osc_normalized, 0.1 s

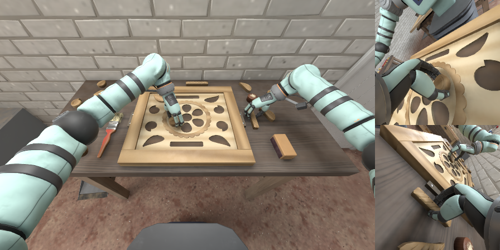R 571 -282 16, 0 0 -100, 3 100 0, 16, tips 13 24 104, 18 52 105, 3 53 105. L 530 52 34, 0 1 -100, 78 63 1, 35, tips 13 -13 104, 18 -61 105, 4 -61 105. Base. Head 0 40. Camera 183 -2 452, 62 0 -79, 0 -100 0

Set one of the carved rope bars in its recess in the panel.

[0.000, 0.000, 0.000, 0.000, 0.000, 0.000, 0.98, -0.005, 0.007, -0.003, -0.005, -0.009, -0.002, 0.000, -0.008, -0.001, 0.004, -0.001, 0.000, 0.000, 0.000, 0.000, 0.49, 0.000, -0.006, 0.000, 0.000, 0.006, -0.004, 0.000, 0.000, 0.000, 0.000, 0.000, 0.000, 0.000, 0.000]
